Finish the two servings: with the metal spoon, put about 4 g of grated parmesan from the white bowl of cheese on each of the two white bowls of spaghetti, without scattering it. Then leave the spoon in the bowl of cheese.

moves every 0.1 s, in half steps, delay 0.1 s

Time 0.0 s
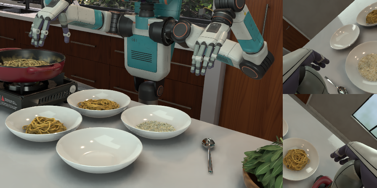C518 R432551541500600500442500419093t515490622i521603619m504605623r487605619l472601598e413537630 L551560516500600500558500581093t515510622i521397619m504395623r487394619l472398598e611568574

hold
Lm500501500
Li498500500m500515501r500508502l500502501
Li496500500m500539494r500536501l501519507
Li495500500m501557477r501558485l504543503
Lm502550466r503560464l509560482
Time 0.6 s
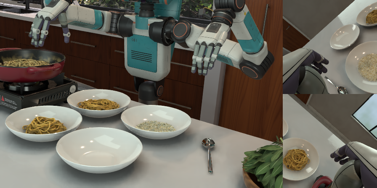C518 R432551541500600500442500419093t515490622i521603619m504605623r487605619l472601598e413537630 L551560516500600500558500581085t515510622i518397619m504423621r487418622l472410604e611568574

Lm502529471r504538462l509548467
Lr503515473
Lm501503494r501502490l502505487
R500498502 Lr500501495l502502494
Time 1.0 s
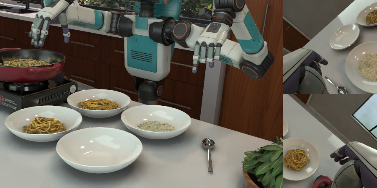C518 R432551541500600500442500419093t515490622i521603619m504605623r487605619l472601598e413537630 L551560516500600500558500581065t515510622i516397619m506463589r491468582l481467575e611568574

R494496510 L501502496498504499500t500496500i499503501r500501497l501501497
R487492524500504500500 L501508487495510497500t500492500i499506502
R477488540500506500500 L501516479491516496500t500490500i500509503
R466482555500508500500 L502522473488520493500t500490499i500510502
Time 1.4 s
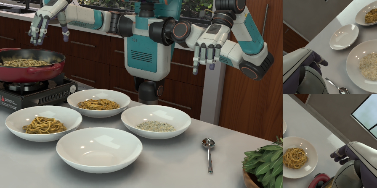C518 R430550545500600500440500420093t515490622i521603619m504605623r487605619l472601598e412537631 L551562514501600497562501578057t515504622i515401620m507463587r491468579l481468571e611569574

R458480565500508500500 L503522470488522493500t500490496i500510497
R455478570500508500500 L503522469486522493500t500489489i500510491r500500499
R455478572500510500500e461482561 L503524469486524493500t500490487i500510486
R455476572502510500500e464464572 L505524468486524493500t501490489i501510487
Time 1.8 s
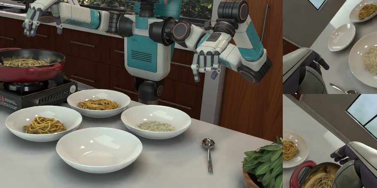C518 R422547557500600499436499423093t515490622i521603619m504605623r487605619l472601598e403537641 L552566507505599489573504568039t515492618i515413618m507463587r491468579l481468571e610572573

R457476570502510500500e470460573 L505524468486522493500t501491493i501510492
R461480563500508500500e475476561 L503526469486522491500t502491495i502510497
R468484549500506500500e482490545 L503524469486524491500t501490497i501509499
R478488536502504500500e489490533 L503524469486524493500t501489498i501510499
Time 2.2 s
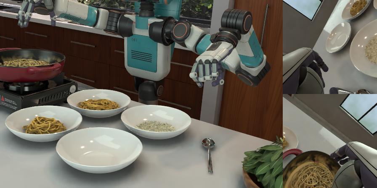C518 R412542573500600499430499428093t515490622i521603619m504605623r487605619l472601598e396531656 L553573499508597476586506551018t517479605i517428606m507463587r491468578l481468571e608575573

R489492521e495488522 L504524466486522493500t500490499i500505499
R496494509500502500500 L504524466488522493500i500505500
L505524468488524493500t499504500i500502500m500500499
L505524468486524493500t500501499i501506498m500501497r500501497l501500498
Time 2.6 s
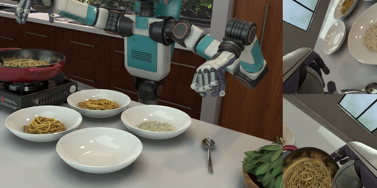C518 R410540577500600500429500430093t515490622i521603619m504605623r487605619l472601598e394529662 L554578491508593465594505535003t517468604i518435605m507463587r491468578l481468571e607577572

L505524468486524493500t500503500i500501499m499500500r500500499l501500500
L505524468486524491500t501497500
L504530472486520493500t500499500i500501500m500500501
R500500500 L503542477490516494500t501495498i501506498m500501497r500501497l501500498
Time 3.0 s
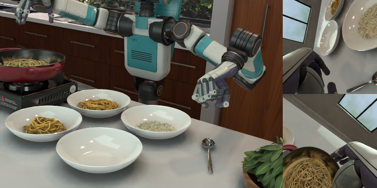C518 R410540577500600500429500430093t515490622i521603619m504605623r487605619l472601598e394529662 L554584483506589454599502517004t517470604i518437604m506464587r491468578l482468570e604579570

R500500500 L505548485493510496500t500498500i500500501m501500500r500501500l500500501
L505550495496506499500m500500501r500500501
L502548500m500499502
L500542500
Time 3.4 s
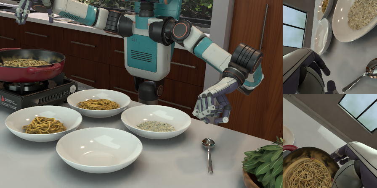C518 R410541577500600500429500430093t515490622i521603619m504605623r487605619l472601598e394529662 L555594480505587450600500510001t517467604i518438605m507464586r491469578l481468570e603583572

R500500500 L498528500
L498510500
hold
hold
hold
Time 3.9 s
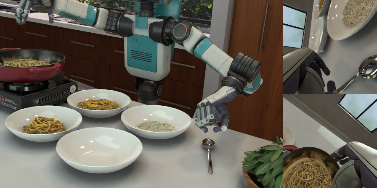C518 R410541577500600500429500430093t515490622i521603619m504605623r487605619l472601598e394529662 L555599480505587450600500510001t517467604i518438605m506463587r491469578l481468571e603586573

hold
L500498502
R500498502
L500498502
R500498502
hold
R501498504
Lm499504499r500502501
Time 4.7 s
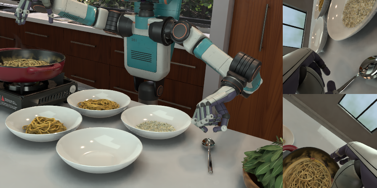C518 R410541577500600500429500430093t515490622i521603619m504605623r487605619l472601598e394529662 L555599480505587450600500510001t517467604i518438605m506463587r491469578l481468571e603586573

Lr499497506
L495500497m499504499r498497507
R498500499 Lm500503500r498497507
Lm500502501r499496506
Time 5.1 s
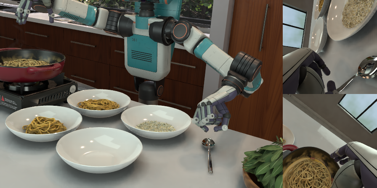C518 R410540577500600500429500430093t515490622i521603619m504605623r487605619l472601598e395529662 L555599480505587450600500510000t517467604i518438605m506467586r490467583l482468571e603586573

L500498500m500501502r500496506
Lm500500503r500495506
L502500501m500500503r500495506
Lm500500503r499495506
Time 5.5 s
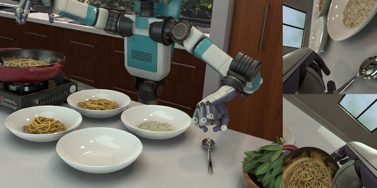C518 R410541577500600500429500430093t515490622i521603619m504605623r487605619l472601598e394529662 L555599480505587450600500510000t517467604i518438605m506469588r490462591l482468571e603586573

L500498502m500500503r499494506
Lm500500503r500494505
Lm500500503r500494505
Lr499494505
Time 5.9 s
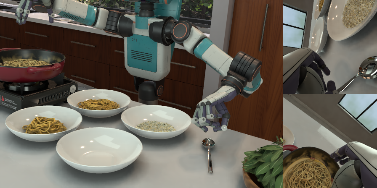C518 R410541577500600500429500430093t515490622i521603619m504605623r487605619l472601598e394529662 L555599480505587450600500510000t517467604i518438605m506469592r489455599l482468571e603586573

L502502501r500493505
L502516500r500493505
L500532500r500493504
L502540500r500494504
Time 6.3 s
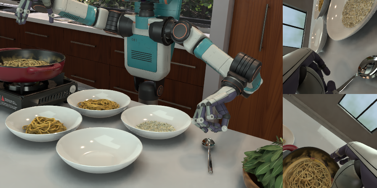C518 R410540577500600500429500430093t515490622i521603619m504605623r487605619l472601598e394529662 L555600480505586450600500510000t518467604i518438605m506469594r489447605l482468571e603587574

L501538498r499495503
L501534498r500497503
L500530500r500497502
L500524502r500498502
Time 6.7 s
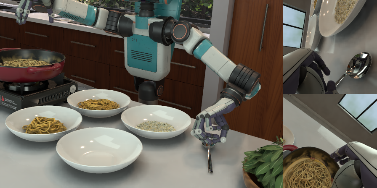C518 R410540577500600500429500430093t515490622i521603619m504605623r487605619l472601598e394529662 L555609480505587450600500510000t518467604i518438605m506469594r488440609l482468571e602591575

L500520502r500497502
L500518500r500498502
L500516500r500498502
L500510500r500498502
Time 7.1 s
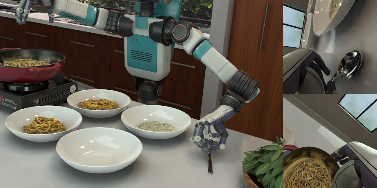C518 R410540577500600500429500430093t515490622i521603619m504605623r487605619l472601598e394529662 L555614480505587450600500510000t518467604i518438605m506469594r488437612l482468571e602593576

Lr500498502
Lr500498502
L500498502r500497502
Li502504501
Lr499497502
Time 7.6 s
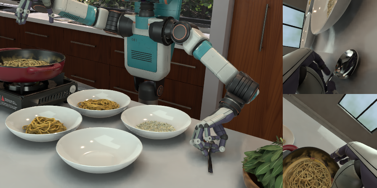C518 R410541577500600500429500430093t515490622i521603619m504605623r487605619l472601598e394529662 L555615480505587450600500510000t518467604i518438605m506469594r488434615l482468571e602594577

Lr499497502
Li501504501
Li501504501r500497501
Lr500497501
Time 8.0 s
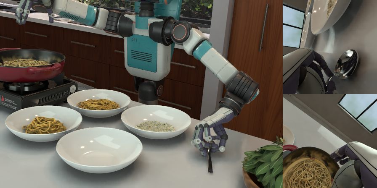C518 R410541577500600500429500430093t515490622i521603619m504605623r487605619l472601598e394529662 L555615480505587450600500510000t518467604i521443606m506469594r487430618l482468571e602594577

Li501504500r500497501
Li500504500r500498501
Li500504499r500498501
Li500505499
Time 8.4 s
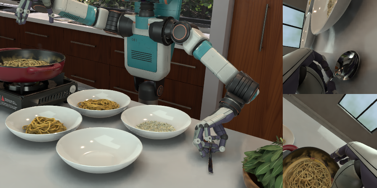C518 R410541577500600500429500430093t515490622i521603619m504605623r487605619l472601598e394529662 L555615480505587450600500510000t518467604i522448607m506469594r487427619l482468571e602594577

Li500505499
hold
Li499504499
hold
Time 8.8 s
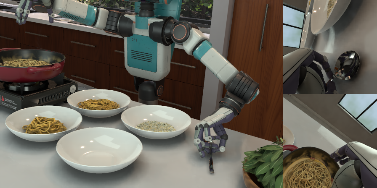C518 R410541577500600500429500430093t515490622i521603619m504605623r487605619l472601598e394529662 L555615480505587450600500510000t517468604i522451607m506469594r487425619l482468571e602594577

hold
Li499502498
hold
L500498500502498500500
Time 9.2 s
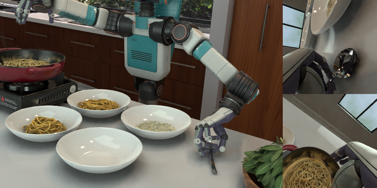C518 R410540577500600500429500430093t515490622i521603619m504605623r487605619l472601598e394529662 L555615480505587450600500510000t517468604i521452607m506469594r487425619l482468571e602594577

L500492500506498501500
L500484500513500501500
L500476500521500501500
L500468500527500502500
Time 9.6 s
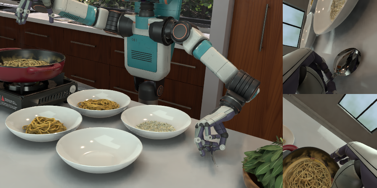C518 R410540577500600500429500430093t515490622i521603619m504605623r487605619l472601598e394529662 L555613480505590457599500510000t517468604i520452606m506469594r487425619l482468571e601592575

L502464500531500503500
L502462500532500505500
L500464500530500503500
L498470500525500502500
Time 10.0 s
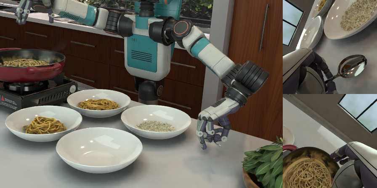C518 R410541577500600500429500430093t515490622i521603619m504605623r487605619l472601598e394529662 L555606481502598478599500510000t517468604i520452606m506469594r487425619l482468571e595584566

L500478500519500502500m500499501
L500486500513500501500
L500492500506500501500
hold
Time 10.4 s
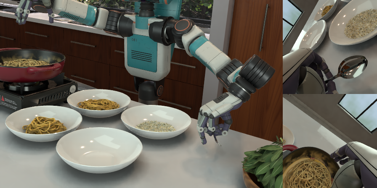C518 R410541577500600500429500430093t515490622i521603619m504605623r487605619l472601598e394529662 L555602481501600491599500510000t517468604i520452606m506469594r487425619l482468571e588578560

hold
Lr500501500
Lr499504501
Lm500500501r499509498
Lr499509498
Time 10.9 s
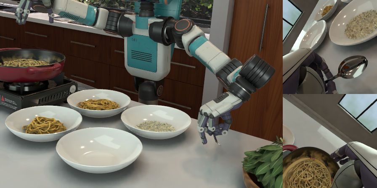C518 R410541577500600500429500430093t515490622i521603619m504605623r487605619l472601598e394529662 L555602481501600491599500510000t517468604i520452606m506469594r487428620l482468571e587578560

Lr500509498
Lr501509497
Lr501509497
Lm500499502r501509497
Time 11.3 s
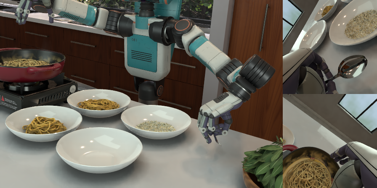C518 R410541577500600500429500430093t515490622i521603619m504605623r487605619l472601598e394529662 L555602481501600491599500510000t518468604i520452606m506469594r487440616l482468571e587578560

Lr501508496
hold
hold
Le506494501
